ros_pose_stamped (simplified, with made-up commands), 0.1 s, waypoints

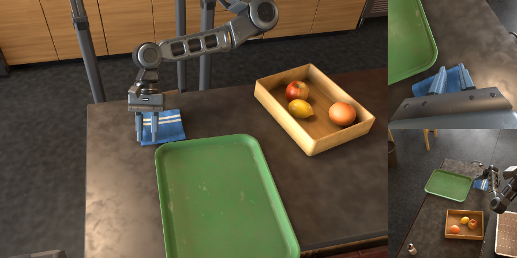R 685 -143 21, 56 -20 -80, -36 -93 -1, 30. Camera 1357 -230 750, -65 22 -72, 31 95 0
pose: {position: {x: 0.6849, y: -0.1431, z: 0.0211}, orientation: {x: 0.933, y: -0.176, z: 0.309, w: 0.052}}
gripper: {position: 0.0305}

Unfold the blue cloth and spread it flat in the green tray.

pose: {position: {x: 0.6847, y: -0.1431, z: 0.0200}, orientation: {x: 0.933, y: -0.175, z: 0.309, w: 0.052}}
